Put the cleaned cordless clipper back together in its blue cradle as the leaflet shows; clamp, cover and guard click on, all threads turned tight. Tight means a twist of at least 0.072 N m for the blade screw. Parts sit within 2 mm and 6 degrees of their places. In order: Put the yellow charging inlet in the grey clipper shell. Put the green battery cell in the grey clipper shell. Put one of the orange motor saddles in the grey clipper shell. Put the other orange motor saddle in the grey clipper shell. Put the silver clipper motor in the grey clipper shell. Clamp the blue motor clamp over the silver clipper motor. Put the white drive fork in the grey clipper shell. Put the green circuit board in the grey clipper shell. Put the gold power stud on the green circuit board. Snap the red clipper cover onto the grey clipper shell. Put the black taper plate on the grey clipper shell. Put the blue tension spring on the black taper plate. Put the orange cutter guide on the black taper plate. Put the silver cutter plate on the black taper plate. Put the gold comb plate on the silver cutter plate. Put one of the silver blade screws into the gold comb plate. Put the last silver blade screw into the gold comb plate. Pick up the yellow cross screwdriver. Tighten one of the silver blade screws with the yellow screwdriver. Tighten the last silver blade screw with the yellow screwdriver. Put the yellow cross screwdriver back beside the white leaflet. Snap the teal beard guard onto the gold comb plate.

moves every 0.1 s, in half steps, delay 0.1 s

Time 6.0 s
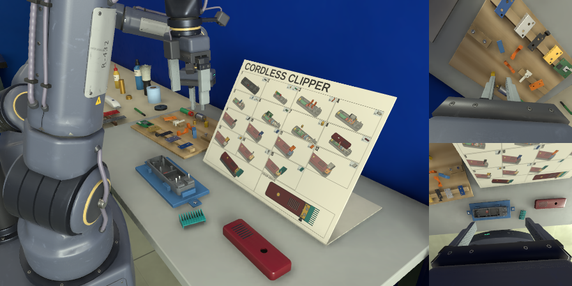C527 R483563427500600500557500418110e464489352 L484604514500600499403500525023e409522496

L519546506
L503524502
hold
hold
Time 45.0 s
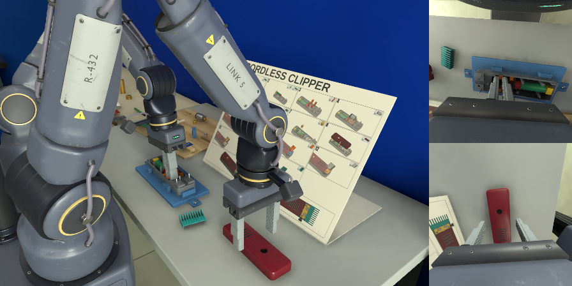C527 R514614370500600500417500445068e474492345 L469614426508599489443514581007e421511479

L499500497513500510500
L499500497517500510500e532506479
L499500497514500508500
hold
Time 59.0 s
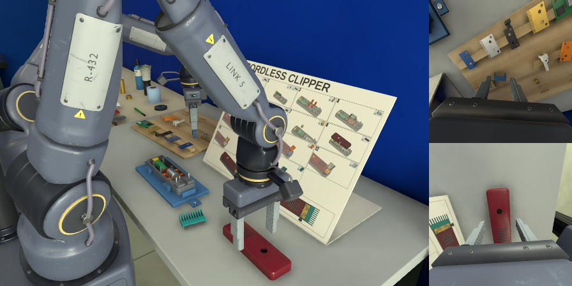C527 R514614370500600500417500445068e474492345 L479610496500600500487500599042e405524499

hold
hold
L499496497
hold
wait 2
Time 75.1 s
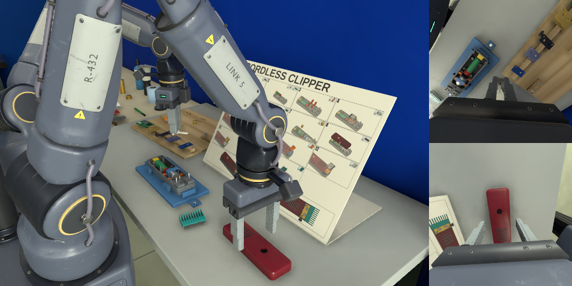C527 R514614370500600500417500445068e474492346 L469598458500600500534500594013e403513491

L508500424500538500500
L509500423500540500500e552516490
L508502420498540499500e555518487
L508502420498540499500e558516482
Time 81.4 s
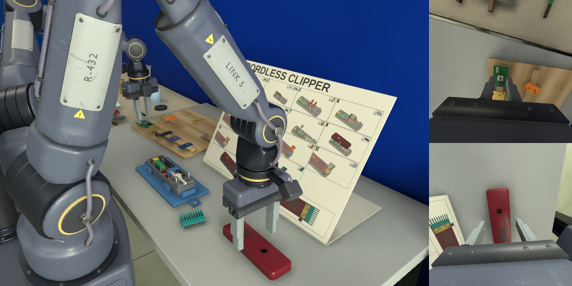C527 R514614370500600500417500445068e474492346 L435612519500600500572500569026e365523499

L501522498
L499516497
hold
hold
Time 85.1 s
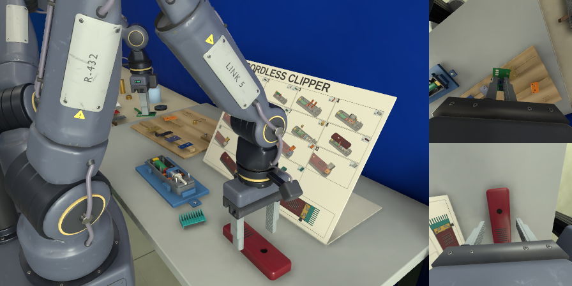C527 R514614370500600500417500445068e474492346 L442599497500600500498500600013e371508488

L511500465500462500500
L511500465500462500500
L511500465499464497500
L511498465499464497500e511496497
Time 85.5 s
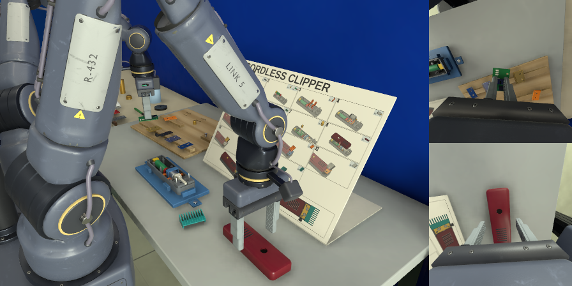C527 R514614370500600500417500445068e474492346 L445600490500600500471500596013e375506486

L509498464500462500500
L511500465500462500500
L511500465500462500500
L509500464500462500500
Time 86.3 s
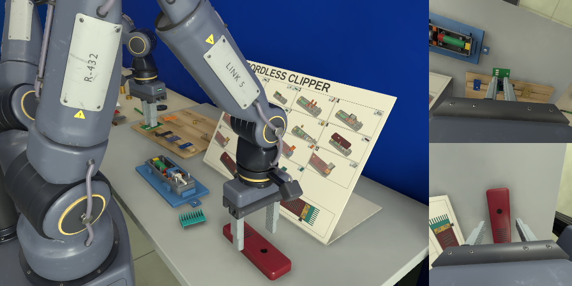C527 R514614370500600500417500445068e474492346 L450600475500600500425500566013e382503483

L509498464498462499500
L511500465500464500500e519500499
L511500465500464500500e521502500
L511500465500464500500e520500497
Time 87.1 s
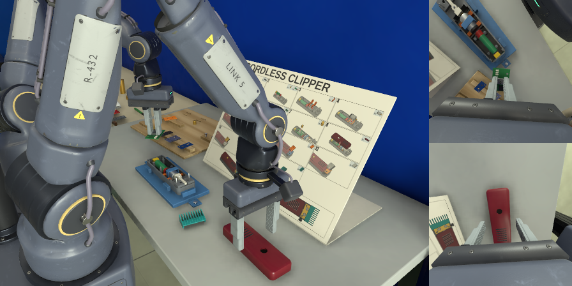C527 R514614370500600500417500445068e474492345 L455600461500600500401500517013e390502481

L511500465500462500500
L509500464498462499500
L511498465498462499500
L511498465500462500500
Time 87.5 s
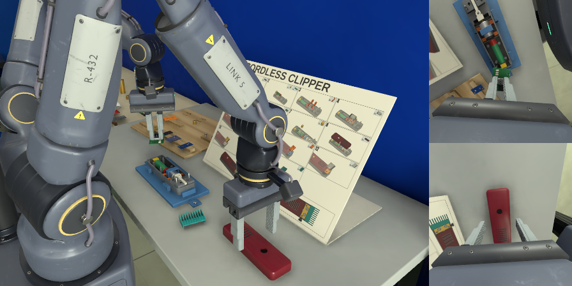C527 R514614370500600500417500445068e474492345 L457601453500600500401500488013e395501479

L511500465500462500500
L511502465500462500500
L509502468501462498500e524502493
L507506472501464498500
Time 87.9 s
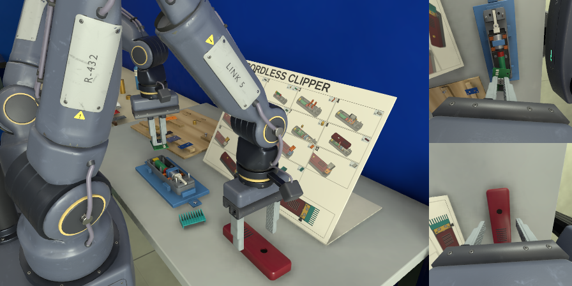C527 R514614370500600500417500445068e474492345 L460601446500600500408500461013e400500476

L506516473500470500500
L506526476500478500500
L504534484498488499500
L499538493
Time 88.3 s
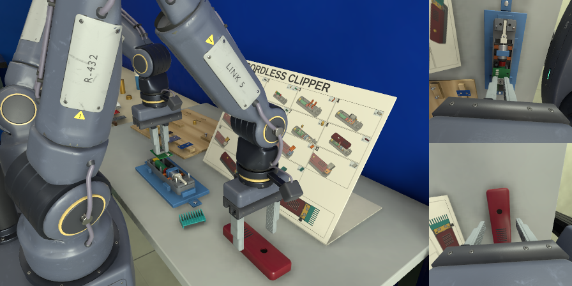C527 R514614370500600500417500445068e474492345 L461605441500600500417500444013e407501475

L497526498
L498508499
hold
hold
hold
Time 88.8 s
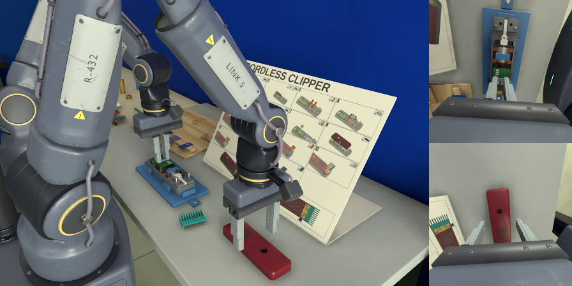C527 R514614370500600500417500445068e474492345 L461610440500600500418500443013e410503475

L497500501
hold
L497502501
L498504499
L498504499
L498506499
L498508499
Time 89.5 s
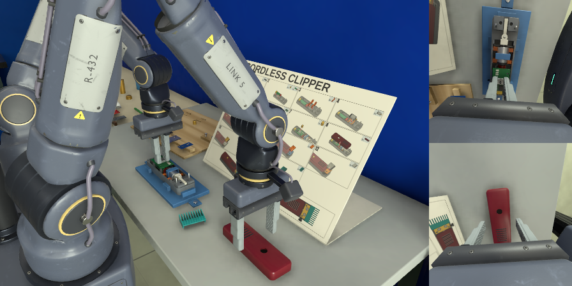C527 R514614370500600500417500445068e474492345 L461611440500600500418500443013e411503476

L498508499
hold
hold
hold
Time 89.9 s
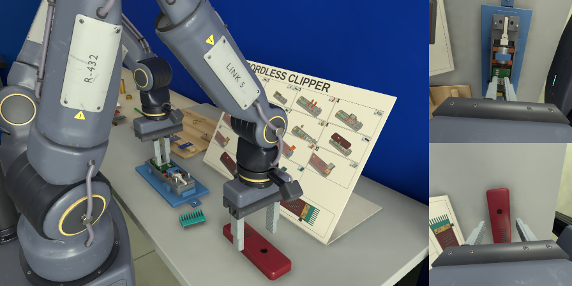C527 R514614370500600500417500445068e474492345 L461612440500600500418500443013e412504476

L497498501502500501510
L497498501502500501507
hold
L498500499
L498482499
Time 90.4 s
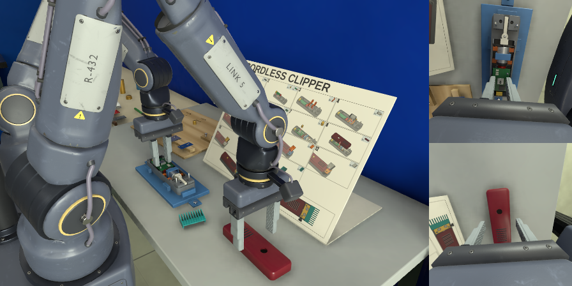C527 R514614370500600500417500445068e474492345 L461612441500600500418500443023e412504475

L499452502
L503436520
L508446551e452492512
L513466579498500499504e462504522
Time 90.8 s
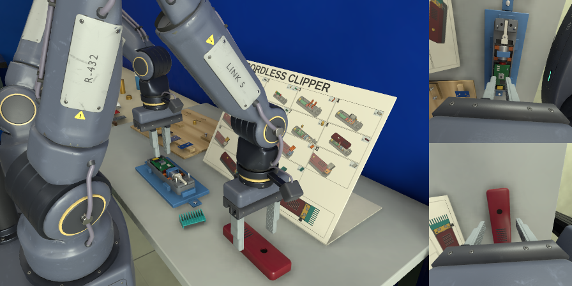C527 R514614370500600500417500445068e474492345 L462604442500600501418500443020e406501474

L519486598e475510528
L520498603e487514527
L519502605e494518527
L518502604e496520528
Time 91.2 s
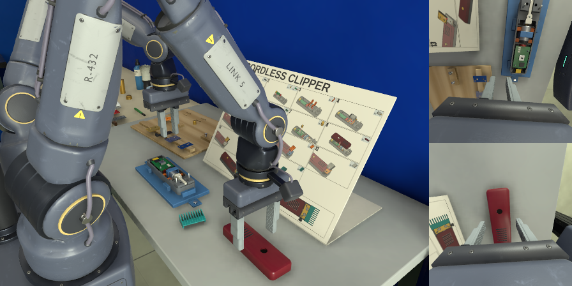C527 R514614370500600500417500445068e474492346 L466600461500600499418500443024e400502480

L519502605e502524529
L519502605e506526531
L518502604e508528530
L519502605e511530529
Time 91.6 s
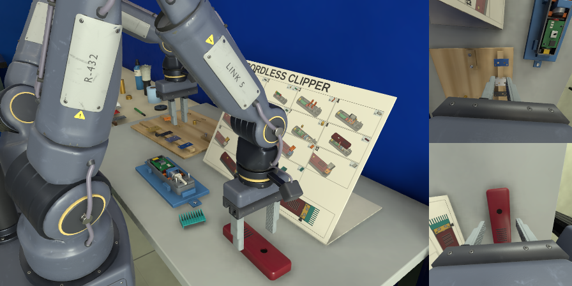C527 R514614370500600500417500445068e474492345 L470601483500600499418500443024e400507486

L520502600e516534529
L520500603e519538531
L519502602e522540531
L517516592e526544528
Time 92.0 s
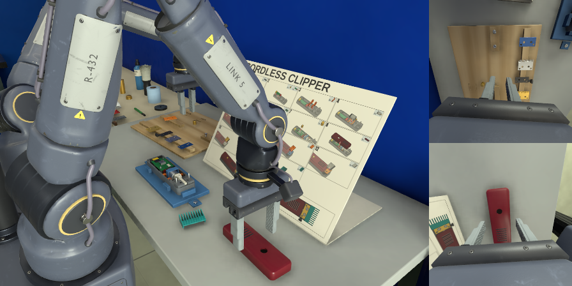C527 R514614370500600500417500445068e474492345 L475601505500600499418500443024e403514492

L513540571e526546528
L508554543e521542523
L503552520e516530516
L501536503e509518509
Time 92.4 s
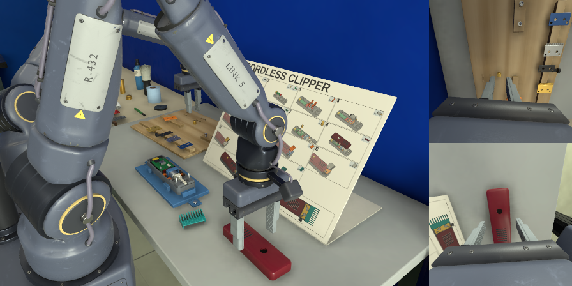C527 R514614370500600500417500445068e474492345 L478608521500600499418499443024e408523498

L499514497
hold
hold
L497514498
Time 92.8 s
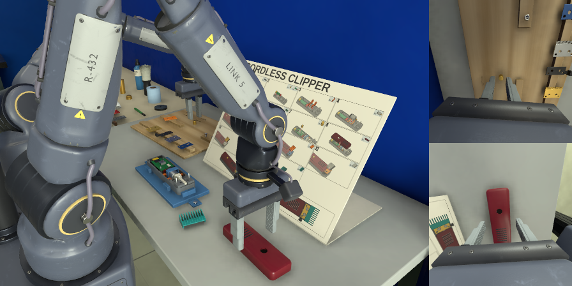C527 R514614370500600500417500445068e474492345 L478613521500600500418500443024e409525499

L497528498502500501483
L497524498
hold
hold
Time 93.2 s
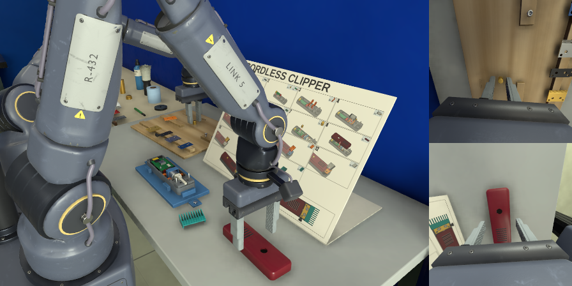C527 R514614370500600500417500445068e474492345 L478617521500600500418500443024e410527500

L498498499
hold
hold
L498498499500500500496
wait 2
L498466499
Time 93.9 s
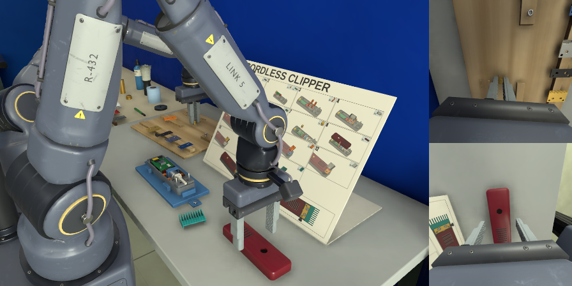C527 R514614370500600500417500445068e474492345 L478617521500600500418500443011e410527500

L499432497
L499414490
L495418476e480466482
L487440445
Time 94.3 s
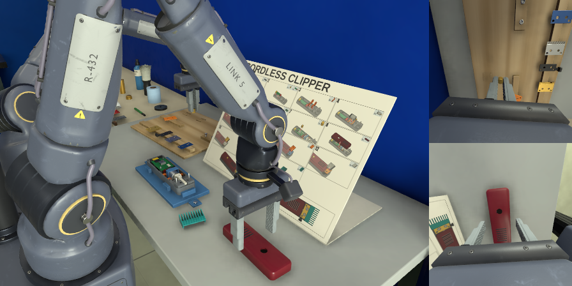C527 R514614370500600500417500445068e474492345 L478604520500600501418500443011e408522497

L480470413
L479490394
L476498391
L476502391
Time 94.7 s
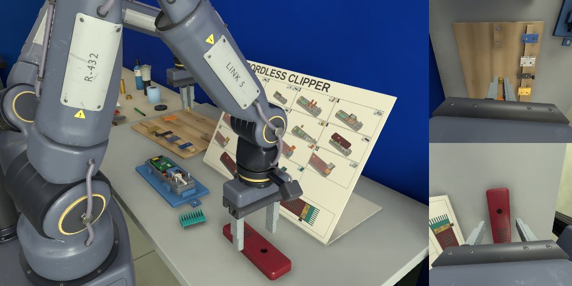C527 R514614370500600500417500445068e474492346 L474598502500600501418500443011e402512491

L476502388
L476502391e489478475
L476502391498500499500
L478502392
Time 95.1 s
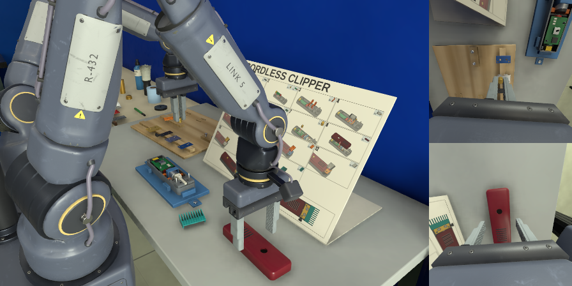C527 R514614370500600500417500445068e474492346 L469599480500600501418500443011e399506485

L476500391
L477502393
L476502391
L478510396
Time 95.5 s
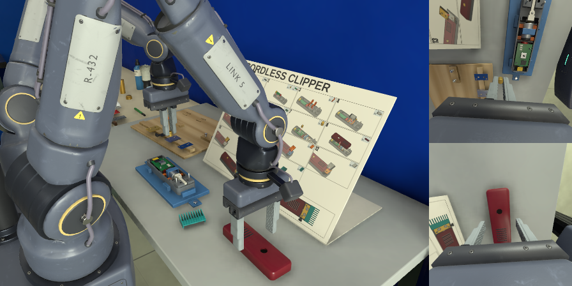C527 R514614370500600500417500445068e474493345 L465600457500600501418500443011e400502478

L478518408e533500486
L486530439
L493536476
L497526494
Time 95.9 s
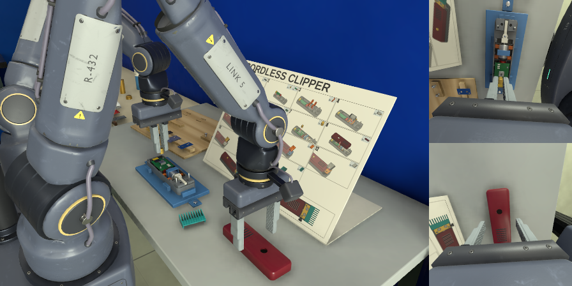C527 R514614370500600500417500445068e474492346 L461605441500600500418500443011e406501475

hold
hold
hold
hold
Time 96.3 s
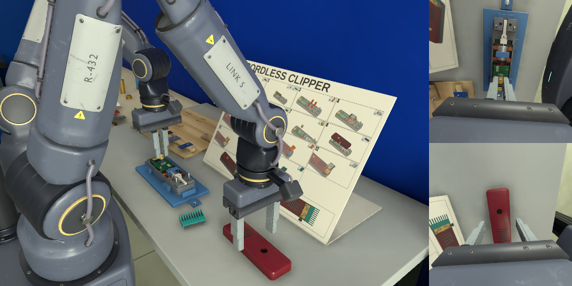C527 R514614370500600500417500445068e474492346 L461607441500600500418500443011e408502475

hold
L500500500
L498502499
L498504499
L497504501
L497504501
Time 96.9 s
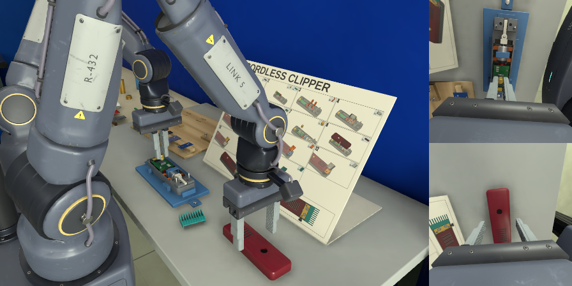C527 R514614370500600500417500445068e474492345 L461608441500600500418500443011e409502475

L498504499
L498506499
L498506499
L498506499
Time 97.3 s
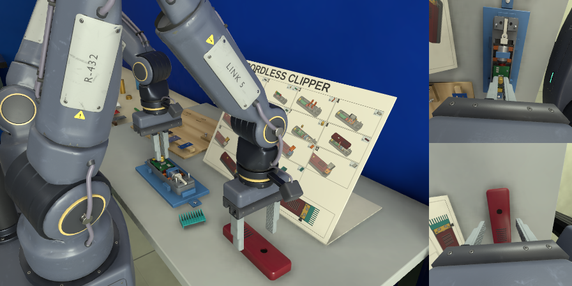C527 R514614370500600500417500445068e474492345 L461609441500600500418500443011e409502475

hold
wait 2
L497500501500500500510
L497500501500500500508
hold
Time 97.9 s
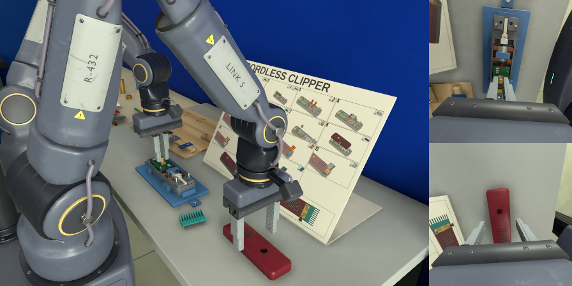C527 R514614370500600500417500445068e474492345 L461609441500600500418500443011e410503475

L498498499
L498482503
L497452510
L495444534500498500500
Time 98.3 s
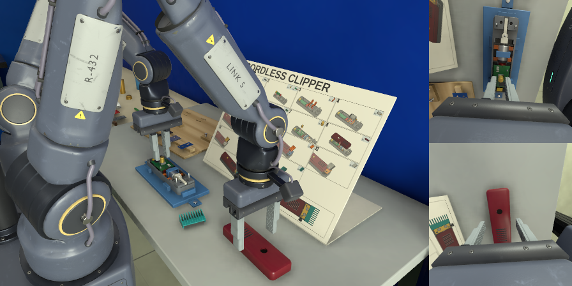C527 R514614370500600500417500445068e474492346 L461607441500600500418500443019e409502475

L494460568500496500500
L493484595500494500537e453502519
L492496608500494500500e460506523
L490502609500494500500e468508521
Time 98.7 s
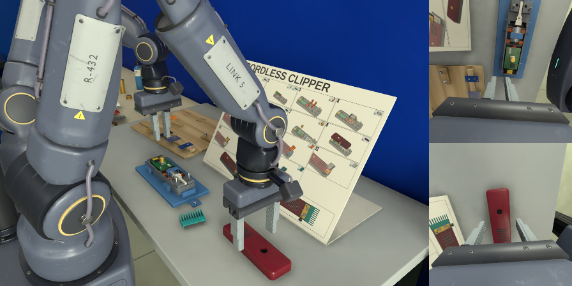C527 R514614370500600500417500445068e474492346 L460600457500600500419500441019e398500477

L491504607500494500500e473508519
L490504609503494499500e478512520
L491502610503494499500
L490514600
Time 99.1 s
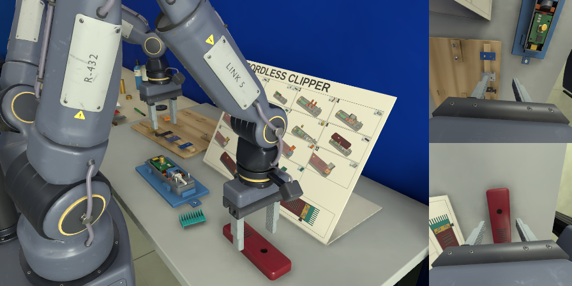C527 R514614370500600500417500445068e474492345 L459601479500600500422500437056e392502481

L493534583500496500500
L494548556
L498548524
L498536503
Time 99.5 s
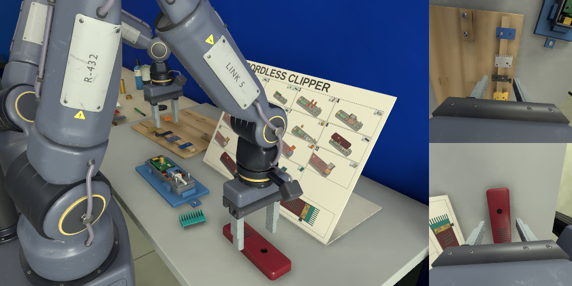C527 R514614370500600500417500445068e474492345 L458608495500600499424500436056e392506487

hold
L499502497
hold
hold
R498512499
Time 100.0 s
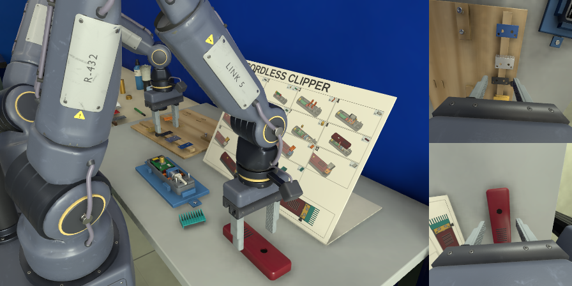C527 R514614370500600500417500445068e474492345 L458612495500600500423500436056e394508488

R500524500
R498528499
R498522499
hold
